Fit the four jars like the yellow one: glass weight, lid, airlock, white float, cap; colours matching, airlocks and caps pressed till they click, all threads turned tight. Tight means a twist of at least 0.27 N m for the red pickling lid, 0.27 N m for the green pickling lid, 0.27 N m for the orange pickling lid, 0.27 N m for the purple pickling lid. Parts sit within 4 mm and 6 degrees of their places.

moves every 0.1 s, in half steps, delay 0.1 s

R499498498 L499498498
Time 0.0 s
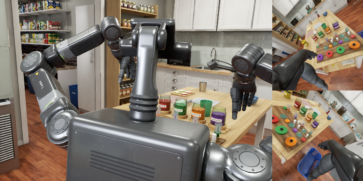C513 R590557438500600500543500590096t515488623i521606624m504606625r487607622l472604602e632538364 L492537477500600500456500410096t515512623i521394624m504394625r487393622l472396602e411525453

R499494498 L499494496
R499482496e500500506 L499484496e507500511
R499468496502500499500e499494511 L498468494502500499500e511494516
R499458496e496484509 L499458496e510482514
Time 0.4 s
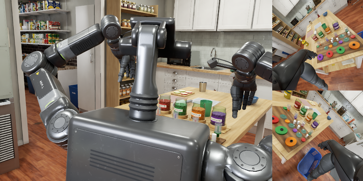C513 R590555438500600500543500590096t515488623i521606624m504606625r487607622l472604602e632538364 L491535476500600500456500410096t515512623i521394624m504394625r487393622l472396602e411525453

R499450496e494474508 L499448496e511472509
R499446496e492470508 L499446496e515470508
R499452498e493470506 L499452496e512472507
R499458498e495470504 L499458498e507470504
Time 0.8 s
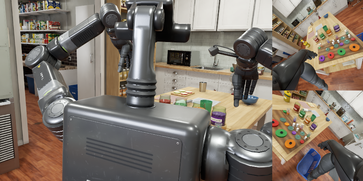C513 R590544438500600500543500590096t515488623i521606624m504606625r487607622l472604602e630531366 L491523476500600500456501410096t515512623i521394624m504394625r487393622l472396602e415519456

R499456498e495468504 L500456500e507466502
R499452498e493466504 L500452500e507464502
R500456500e495466504 L500454500e507466502
R500458500e494466502 L499458498e504466501
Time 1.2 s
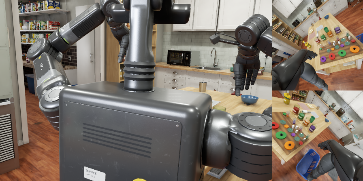C513 R590534438500600500543500590096t515488623i521606624m504606625r487607622l472604602e629524367 L491514476500600500456501410096t515512623i521394624m504394625r487393622l472396602e416511457

R499458498e494466502 L499460498e507468502
R499462498e497470503 L500462500e507470504
R500458500e495468505 L502456499e507466504
R500456500e495466505 L502454499e507464504
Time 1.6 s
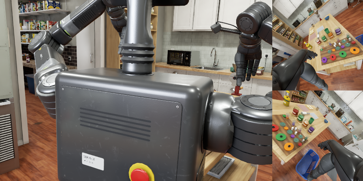C513 R590528438500600500543500590096t515488623i521606624m504606625r487607622l472604602e628519367 L491507476500600500456500410096t515512623i521394624m504394625r487393622l472396602e417507457

R500454500e495466505 L500454500e510466506
R500458500e496468507 L499458498e510470506
R499460498e496474507 L499460498e510472508
R499464498e498476507 L499464498e510474508
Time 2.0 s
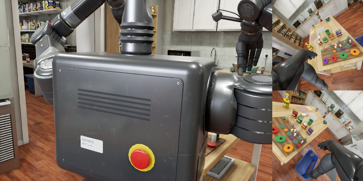C513 R590519438500600500543500590096t515488623i521606624m504606625r487607622l472604602e627513369 L491498477500600500456500410096t515512623i521394624m504394625r487393622l472396602e419500458

R499472498e498482507 L500472500498500501500e509482510
R499488498498500501500e498498509 Le511496509
Re496502509
L499498496
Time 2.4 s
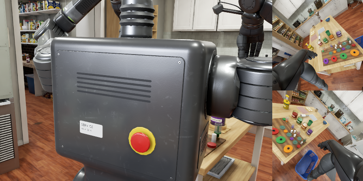C513 R590515438500600499543501590096t515488623i521606624m504606625r487607622l472604602e627510371 L492495477500600499456499410096t515512623i521394624m504394625r487393622l472396602e421496460

hold
hold
hold
Rm500497500
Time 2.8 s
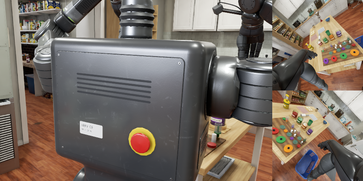C513 R590515438500600500543500590096t515488623i521606624m504606625r487607622l472604602e627510371 L491494477500600500456500410096t515512623i521394624m504394625r487393622l472396602e421496460

Ri498500500m500480498r500487501l500497502
Ri496500500m501453483r500460494l502476507
Ri495500500m502444459r502439468l506444494
Rm502460454r503449451l507439465
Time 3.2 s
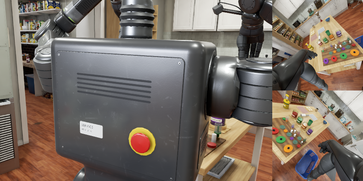C513 R590515438500600500543500590079t515488623i517606624m505559608r487565614l474577609e627510371 L492494477500600499456499410096t515512623i521394624m504394625r487393622l472396602e421496460

Ri498500500m501484467r502475452l504461454
Rm501497486r501495473l502490464
Rl500501488
R501498498l501500497 L499498498
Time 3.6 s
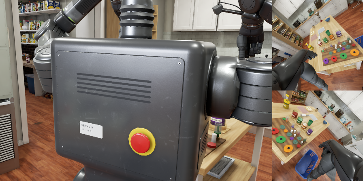C513 R590514438500600500543500590072t515488623i516605624m506544575r490540567l478538562e627510371 L492494477500600500456500410096t515512623i521394624m504394625r487393622l472396602e421496460

R517508487500496500500l501500498e511502472 L490514503502502499500e479508493
R538524473500492500500e526508435 L476536513502506499500e451514480
R565542456502486499500e533526402 L460560519500510500500e423528467
R582554445502482499500e531542378 L449576526500514500500e415544461
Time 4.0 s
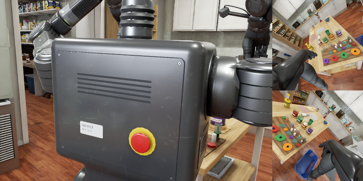C513 R597519434500600500538500592072t515488623i516605624m506544575r490540566l479538561e631512359 L487501480500600500453500412096t515512623i521394624m504394625r487393622l472396602e412499456

R593560438500480500500l500501499 L442588530500514500500
R593562438500480500500 L442590530500514500500
R586558442500482500500 L442590530500514500500
R577552446500484500500 L441590528502516499500
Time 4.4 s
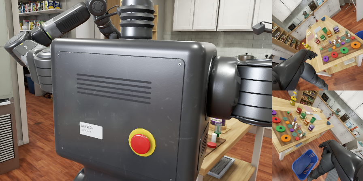C513 R614531423500600500527500596072t515488623i516605624m506544575r490540566l479539560e634518338 L477518485500600500445500417096t515512623i521394624m504394625r487393622l472396602e400508450

R559540459500488500500 L443584526502514499500
R542528470500492500500 L448574522500512500500
R524516483500494500500 L459560517500510500500
R511506493 L473544514500506500500
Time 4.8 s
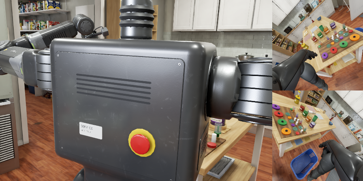C513 R625539415500600500519500598072t515488623i516605624m506544575r490540566l479539560e632519320 L466535490500600500437500422096t515512623i521394624m504394625r487393622l472396602e388515438

L486524508500504500500
L495508504
hold
R500498500
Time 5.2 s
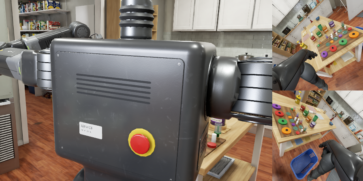C513 R626539415500600500518500598072t515488623i516605624m506544575r490540566l479539560e631519318 L463539492500600500435500424096t515512623i521394624m504394625r487393622l472396602e384516434

hold
hold
hold
L500496500
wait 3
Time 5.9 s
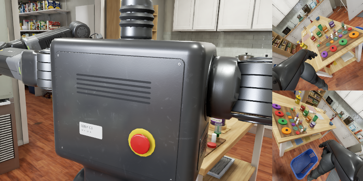C513 R626539415500600500518500598072t515488623i516605624m506544575r490540566l479539560e631519318 L463539492500600501435500424096t515512623i521394624m504394625r487393622l472396602e384516434

B501500502
B507502509
B517504522
B529507537
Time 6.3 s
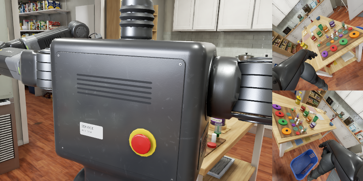C513 R625539417500600501516499599072t515488623i516605624m506544575r490540566l479539560e632519320 L461538492500600501436501423096t515512623i521394624m504394625r487393622l472396602e384516434

B539510550
B547513561
B553515569
B557516576
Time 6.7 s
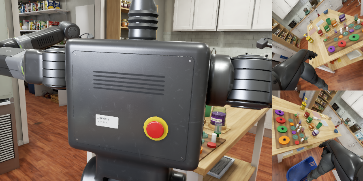C513 R617540460499600500499500600072t515488623i516605624m506544575r490540566l479539560e640519367 L442539504500600500451500413096t515512623i521394624m504394625r487393622l472396602e376516433

B559517578
B559517579
B557517575
B553515570
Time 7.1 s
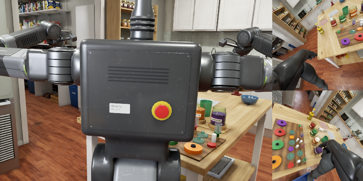C513 R595539508500600500477500597072t515488623i516605624m506544575r490540566l479539560e639519421 L415539512500600500471500404096t515512623i521394624m504394625r487393622l472396602e366516428

B547513562
B538510551
B528507537
B518504523
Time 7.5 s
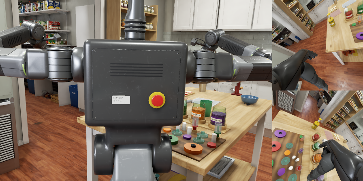C513 R574539538500600499462501593072t515488623i516605624m506544575r490540566l479539560e631519458 L395539515500600500486500401096t515512623i521394624m504394625r487393622l472396602e360516423

B507502510
hold
hold
hold
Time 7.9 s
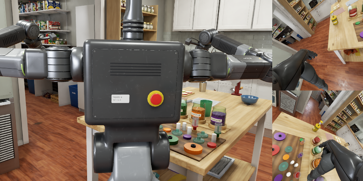C513 R571539539500600500461500592072t515488623i516605624m506544575r490540566l479539560e629519462 L393539514500600501488501401096t515512623i521394624m504394625r487393622l472396602e359516422

hold
hold
hold
hold
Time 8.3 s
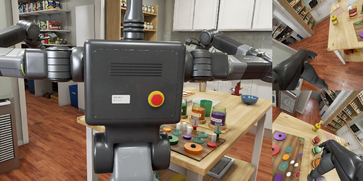C513 R571539540500600500461500592072t515488623i516605624m506544575r490540566l479539560e629519463 L393539514500600500488500401096t515512623i521394624m504394625r487393622l472396602e359516423

hold
hold
hold
Re503490497
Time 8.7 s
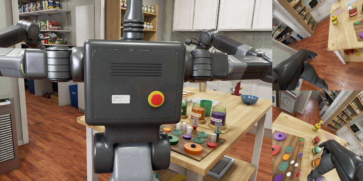C513 R571539540500600500460500592072t515488623i516605624m506544575r490540566l479539560e629519463 L393539514500600500488500401096t515512623i521394624m504394625r487393622l472396602e359516423

hold
hold
hold
hold
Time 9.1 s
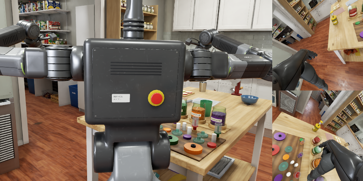C513 R571539540500600500460500592072t515488623i516605624m506544575r490540566l479539560e629518462 L393539514500600500488500401096t515512623i521394624m504394625r487393622l472396602e359516422

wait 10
R484524502500494500500t500504501i500497501
R466552503500486500500t500509501i500491501
R449580503500478500500t500511501i500489501
R439594506500474500500t500513500i500488500
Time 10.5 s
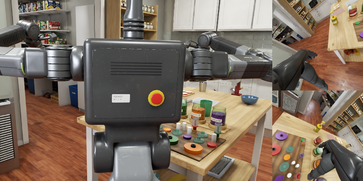C513 R568544540500600500456500590066t515492624i516602625m506544575r490540566l479539560e629519463 L393539514500600500488500401096t515512623i521394624m504394625r487393622l472396602e359516422

R433604506500472500500t500512500i500488500
R434602508500472500500t500513500i500487500
R435602505500470500500t500514500i500487500
R435602505502470499500t500513500i500487500
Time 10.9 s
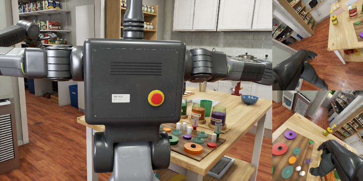C513 R553567542500600499438501578039t515509624i516583625m506544575r490540566l479539560e625527471 L393539514500600500488500401096t515512623i521394624m504394625r487393622l472396602e359516422

R433604506502472501500t500511500i500488500
R435600505501474502500t500508500i500496500e465546540
R441594504500474500500t500501500i500496500e465542539
R452578505502478499500t500502500i499498500
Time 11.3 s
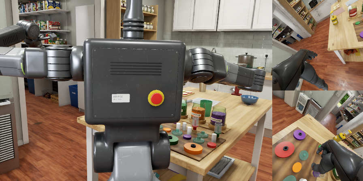C513 R540589543500600499423500564020t515522624i516572625m506544575r490540566l479539560e618537480 L393539514500600500488500401096t515512623i521394624m504394625r487393622l472396602e359516422

R468562503500486500500t500504499i500494499m500500499
R484544500501492502500t501521495i502480495m500500497r500500498l500500498
R496524499t500502500i500498500m499500500r500501500l500499500
Rt501513497i501489497m500500499r500500498l500500499
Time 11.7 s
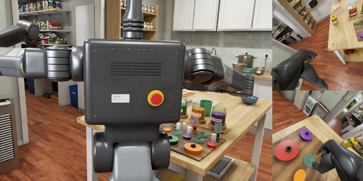C513 R534601544500600500417500556003t516533622i516559623m507544573r490540565l479539559e614542483 L393539514500600500488500401096t515512623i521394624m504394625r487393622l472396602e359516423

Rt499490502i498511502m500500502r500500501l500500501
Ri499509502m500500501
hold
Ri500504501
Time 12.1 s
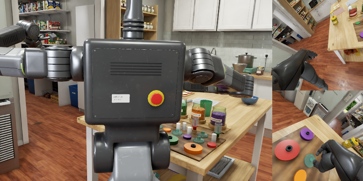C513 R534601544500600500417500556011t515529623i515565625m506544574r490540565l478539559e614542482 L393539514500600500488500401096t515512623i521394624m504394625r487393622l472396602e359516423

hold
hold
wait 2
R501510498
R503524497
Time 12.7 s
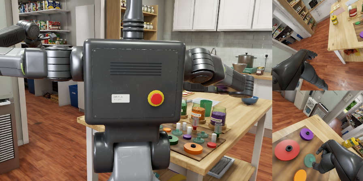C513 R534601544500600500417500556017t515524624i515569626m506544574r490540566l478539560e614542482 L393539514500600500488500401096t515512623i521394624m504394625r487393622l472396602e359516423

R503536497
R501534498
R499526498
R500516500
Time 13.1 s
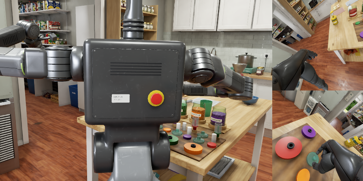C513 R534609543500600500417500556017t515524624i515569626m506544574r490540566l478539560e613545482 L393539514500600500488500401096t515512623i521394624m504394625r487393622l472396602e359516423

R502508499
R502502499
hold
hold
R500496500499500498500t501504500i500495500
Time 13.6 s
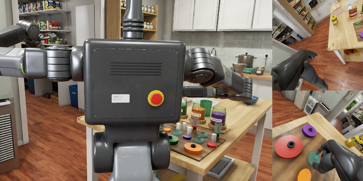C513 R534610543500600500417500556017t515524624i515569626m506544574r490540566l478539560e613546482 L393539514500600500488500401096t515512623i521394624m504394625r487393622l472396602e359516423

R500492500
R499492498t501504500i500495500
Rt500503501i500494500
Rt500503501i500494500
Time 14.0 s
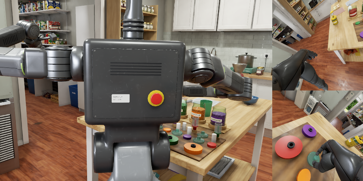C513 R534609543500600500417501556011t515528624i516564626m506544574r490540566l478539560e613545482 L393539514500600500488500401096t515512623i521394624m504394625r487393622l472396602e359516423

Rt499504500i500494500
Rt500506500i500499500
Rt500503499i501497499
Rt501508498i501492497m500500498r500500499l501500499
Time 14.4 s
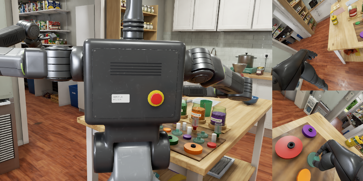C513 R534609543500600500417501556006t515531625i515561626m506544574r490540566l478539560e613545482 L393539514500600500488500401096t515512623i521394624m504394625r487393622l472396602e359516423

Rt501511496i502486495m500500497r500500497l501500497
Rt501514496i502486495m500500497
Rm500500497r500500497
Rm500500497r500500497l501500498
Rm500500497l501501498
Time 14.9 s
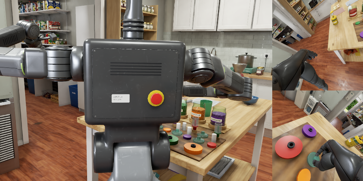C513 R534609543500600500417501556004t515532624i516559625m506544571r490540563l479539557e613545482 L393539514500600500488500401096t515512623i521394624m504394625r487393622l472396602e359516423

R502494499m500500497r500500497l500500498
R502470499500498500500m500500497r500500497l500500498
R504438501500496500500
R517410502500492500500t502513496m500500497r500501497l500501498
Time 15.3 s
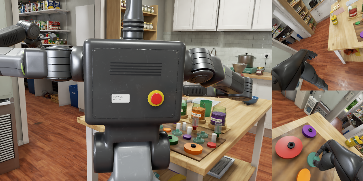C513 R534605543500600500417501555005t515532625i516559625m506544567r490540559l479539554e614543482 L393539514500600500488500401096t515512623i521394624m504394625r487393622l472396602e359516423

R534396501500490500500
R559400505500486500500
R583420507500484500500m500501497r499501499l500501499
R605444511500482500500
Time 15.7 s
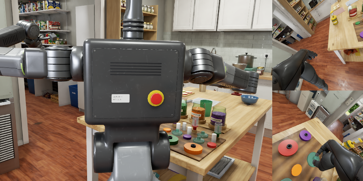C513 R540588544501600500413500550005t516532624i516559625m506544565r490541557l479540552e618536480 L393539514500600500488500401096t515512623i521394624m504394625r487393622l472396602e359516423

R615464512500482500500
R619480511498482501500r500502499l500501499e522476467
R622484513500482500500e517480472
R620486513500482500500e512482482
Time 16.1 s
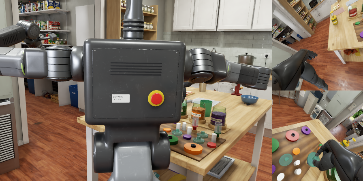C513 R563579546500600500408500539005t516532624i516559625m506545562r490542556l478542551e624530472 L393539514500600500488500401096t515512623i521394624m504394625r487393622l472396602e359516422

R620488513500482500500
R618484514500482500500
R617484512499482498500
R618486514499482498500
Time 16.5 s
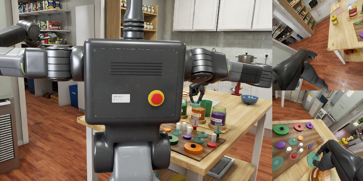C513 R591576549499600500403499525005t516532624i516559625m506545562r490543556l478542551e625528471 L393539514500600500488500401096t515512623i521394624m504394625r487393622l472396602e359516422

R618488514499482498500
R606488510499484498500
R591490508499486498500
R564498506499490498500
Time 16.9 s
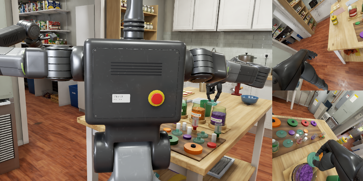C513 R612574551499600500401499515005t516532624i516559625m506545562r490543556l478542551e622528477 L393539514500600500488500401096t515512623i521394624m504394625r487393622l472396602e359516422

R538506504
R517506502499498496500
hold
R499498498
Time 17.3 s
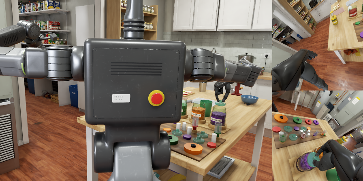C513 R621575552500600500401500511005t516532624i516559625m506545562r490543556l478542551e617528483 L393539514500600500488500401096t515512623i521394624m504394625r487393622l472396602e359516422

hold
hold
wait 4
R496508499
R496522499
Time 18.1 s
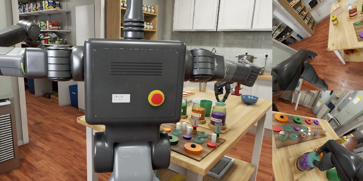C513 R621575552500600500401500510005t516532624i516559625m506545562r490543556l478542551e617528483 L393539514500600500488500401096t515512623i521394624m504394625r487393622l472396602e359516422

R496534501502498499500
R498540501
R498538501
R498532501
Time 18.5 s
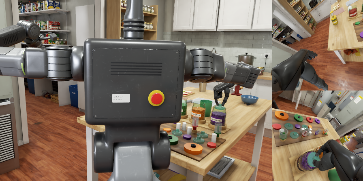C513 R621583552501600500400501510005t516532624i516559625m506545562r490543556l478542551e616531484 L393539514500600500488500401096t515512623i521394624m504394625r487393622l472396602e359516422

R499522498
R499514498
hold
hold
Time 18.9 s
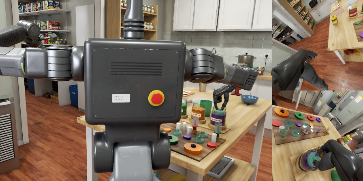C513 R621588552501600501400501510005t516532624i516559625m506545562r490543556l478542551e616533484 L393539514500600500488500401096t515512623i521394624m504394625r487393622l472396602e359516422

R499498498
hold
Rt501510497i502490497
R499496498t500503499i500497499
R499494498t500499500i500501500
Rt500499500
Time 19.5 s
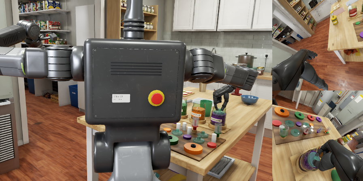C513 R621588552501600501400501510006t515531624i516559625m506545562r490543556l478542551e616533484 L393539514500600500488500401096t515512623i521394624m504394625r487393622l472396602e359516422

R498494501t500498500i500502500
R500494500t500498500i499502500
R499490498t500497500i499503500
R499474498t500499500m500500502r500499502l500499501e507482494
